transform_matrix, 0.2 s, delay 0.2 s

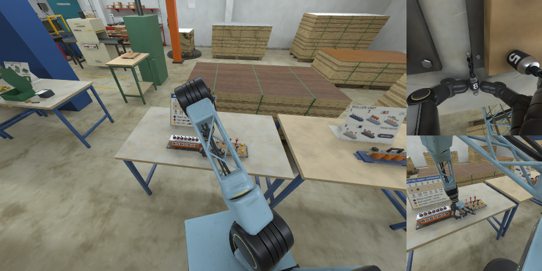R 650 8 8, -23 -6 -97, -44 -88 16, 20, tips 0 -23 158, 30 124 157, 0 20 160, -30 121 160. Camera 20 187 908, 69 -14 -71, -20 -98 0
matrix: 0.866 -0.442 -0.233 0.650 -0.466 -0.883 -0.059 0.008 -0.179 0.160 -0.971 0.008; gripper: 0.020; thumb: 0.000 -0.023 0.158; index: 0.030 0.124 0.157; middle: 0.000 0.020 0.160; ring: -0.030 0.121 0.160

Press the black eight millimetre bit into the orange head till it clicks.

matrix: 0.866 -0.442 -0.234 0.650 -0.467 -0.882 -0.060 0.007 -0.180 0.161 -0.970 0.007; gripper: 0.013; thumb: 0.000 -0.019 0.158; index: 0.030 0.124 0.158; middle: 0.000 0.017 0.160; ring: -0.030 0.124 0.157
